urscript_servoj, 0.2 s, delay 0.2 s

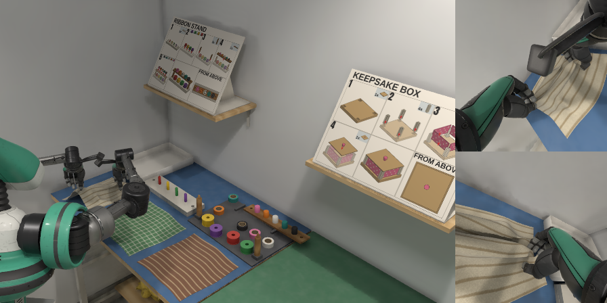R joints 98 29 -78 56 80 -54 0, 757 -156 15, -1 1 -100, 90 45 0, 32, tips 15 24 124, 21 71 125, 4 71 125, -12 70 122, -28 71 109. L joints 109 8 -87 79 53 -96 93, 629 -39 79, 1 0 -100, -91 -42 0, 0, tips 15 -44 124, 21 -58 125, 4 -56 125, -13 -52 122, -27 -54 109. Torso joints 113. Base. Camera -1042 -759 1165, 88 7 -47, 8 -100 1
servoj([1.7163, 0.5050, -1.3663, 0.9828, 1.3917, -0.9453, -0.0008]) # right
rq_move(171) # right
set_thumb([0.015, 0.024, 0.124]) # right
set_index([0.021, 0.071, 0.125]) # right
set_middle([0.004, 0.071, 0.125]) # right
set_ring([-0.012, 0.070, 0.122]) # right
set_little([-0.028, 0.071, 0.109]) # right
servoj([1.8953, 0.1368, -1.5146, 1.3755, 0.9176, -1.6719, 1.6172]) # left
rq_move(255) # left
set_thumb([0.015, -0.044, 0.124]) # left
set_index([0.021, -0.058, 0.125]) # left
set_middle([0.004, -0.056, 0.125]) # left
set_ring([-0.013, -0.052, 0.122]) # left
set_little([-0.027, -0.054, 0.109]) # left
set_torso([0.113])
set_base([0.000, 0.000, 0.0000])

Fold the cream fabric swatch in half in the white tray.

servoj([1.7328, 0.5242, -1.3571, 1.0097, 1.3952, -0.9760, 0.0068]) # right
rq_move(174) # right
set_index([0.022, 0.071, 0.126]) # right
set_middle([0.004, 0.070, 0.126]) # right
rq_move(254) # left
set_thumb([0.020, -0.075, 0.107]) # left
set_index([0.020, -0.042, 0.118]) # left
set_middle([0.004, -0.047, 0.121]) # left
set_base([0.000, 0.000, -0.0001])
